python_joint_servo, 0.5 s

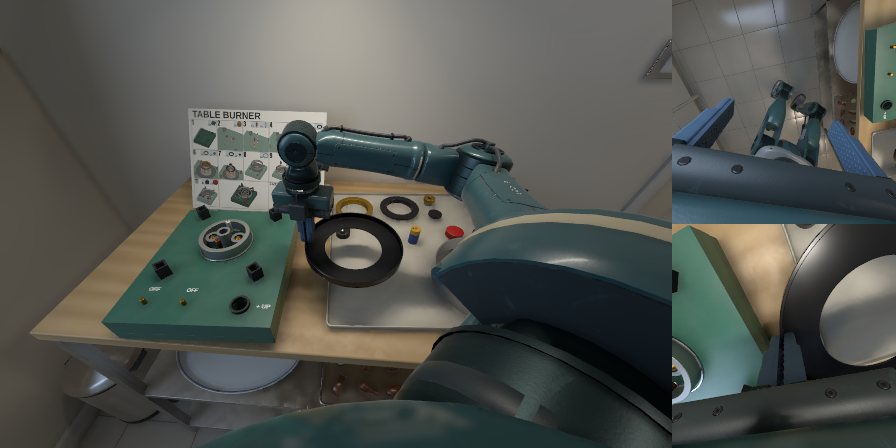R joints 74 58 -70 108 83 -98 99, 443 -274 960, 1 0 -100, -78 -62 -1, 3. L joints 155 57 -116 116 -47 104 -104, 310 251 1210, 0 0 -100, 34 -94 0, 110. Torso joints 396. Base. Head -41 40. Camera 94 -56 1334, 58 -50 -64, -65 -76 0
right.servo_j([1.288, 1.007, -1.224, 1.877, 1.447, -1.710, 1.736])
right.gripper.move(0.003)
left.servo_j([2.711, 1.000, -2.029, 2.022, -0.829, 1.811, -1.822])
left.gripper.move(0.110)
torso.move(0.396)
base.move(0.000, 0.000, 0.000)
head.move(-0.713, 0.697)

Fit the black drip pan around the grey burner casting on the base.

right.servo_j([1.445, 0.535, -1.282, 1.556, 1.454, -1.781, 1.060])
right.gripper.move(0.000)
left.servo_j([2.714, 0.999, -2.027, 2.018, -0.825, 1.815, -1.823])
torso.move(0.395)
